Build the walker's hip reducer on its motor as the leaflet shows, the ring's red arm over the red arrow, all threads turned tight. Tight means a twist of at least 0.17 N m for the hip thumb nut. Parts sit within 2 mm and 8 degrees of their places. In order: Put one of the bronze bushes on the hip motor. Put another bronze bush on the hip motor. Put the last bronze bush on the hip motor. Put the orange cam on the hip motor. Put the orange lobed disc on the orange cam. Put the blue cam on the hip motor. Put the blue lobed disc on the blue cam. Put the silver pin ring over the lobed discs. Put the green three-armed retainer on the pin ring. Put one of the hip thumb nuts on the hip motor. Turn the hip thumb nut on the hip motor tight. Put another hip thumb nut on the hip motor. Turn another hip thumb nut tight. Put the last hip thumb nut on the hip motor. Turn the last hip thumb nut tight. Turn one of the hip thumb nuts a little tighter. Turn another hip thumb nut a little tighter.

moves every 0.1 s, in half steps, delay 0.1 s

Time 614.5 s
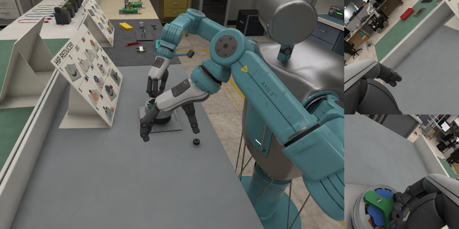C536 R488616438501600501431501428015t515532624i523563625m506562624e523569527 L501589351499600500598501518096t515512623i521394624m504394625e567572304

R500500498500600500500
R500500500500608500500
R500500500500616500500e477452407
R500500498500618500500e484446389
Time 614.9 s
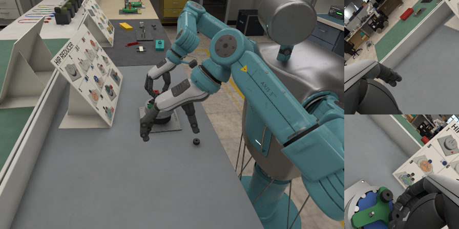C536 R488616438501600500401501487015t515532624i523562625m506561624e520562517 L501588351499600500598501518096t515512623i521394624m504394625e567573304

R498500498502618500500
R498500500502620500500e493470385
R500500500502608500500e504472397
R500498500502566502500
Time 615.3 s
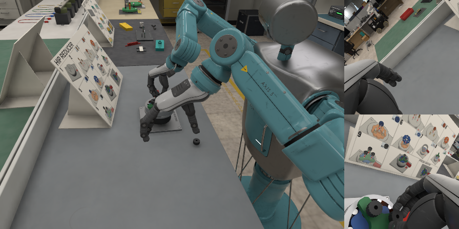C536 R488616438500600499425501567015t515531624i523562625m506561624e518553494 L501589351499600500598501518096t515512623i521394624m504394625e567572304

R500498500502524500500
hold
hold
Rt502510498i499497499m500497499
Rt501503500i500499500m500499500
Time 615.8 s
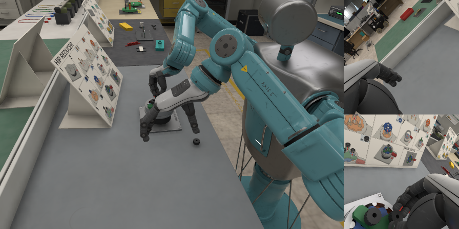C536 R488616438500600501439499580018t514530624i523563625m506562624e518551487 L501588351499600500598501518096t515512623i521394624m504394625e567572304

Rt500499500i500501500m500501500
Ri500501500m500502500
Rt500499500i500502500m500502500
Rt500499500i500502500m500502500
Ri500502500
Rt500499499
hold
Rt501499500i500501500m500501500
R500500500500490500500m500502500
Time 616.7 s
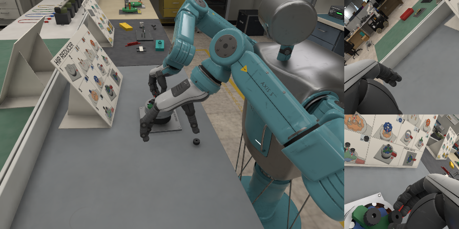C536 R488616438500600500439500580023t514528624i523566625m506565624e518551487 L501589351499600500598501518096t515512623i521394624m504394625e567572304

R498502500500448500500t501499501i500501500m500502501
R498500500498406500500i500501500m500502501e509500582
R500500502498386498500
R502498502500382500500e516522609
